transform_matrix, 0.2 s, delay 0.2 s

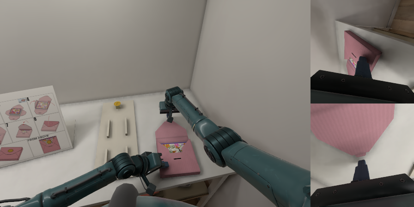R 650 -185 33, 31 -2 -95, 8 100 0, 0. L 379 -103 37, 21 -72 -66, 6 69 -72, 0. Base. Head -10 42. Camera 111 -14 627, 73 -13 -67, -17 -98 0
right matrix: -0.947 0.082 0.309 0.650 0.078 0.997 -0.023 -0.185 -0.310 0.002 -0.951 0.033; gripper: 0.000
left matrix: -0.977 0.064 0.205 0.379 -0.106 0.686 -0.720 -0.103 -0.187 -0.725 -0.663 0.037; gripper: 0.000
base: 0.000 0.000 0.000
head: -0.175 0.734

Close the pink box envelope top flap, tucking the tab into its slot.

right matrix: -0.948 0.074 0.309 0.643 0.071 0.997 -0.020 -0.183 -0.310 0.003 -0.951 0.025
left matrix: -0.978 0.060 0.202 0.377 -0.103 0.698 -0.709 -0.101 -0.183 -0.714 -0.676 0.028
head: -0.173 0.732
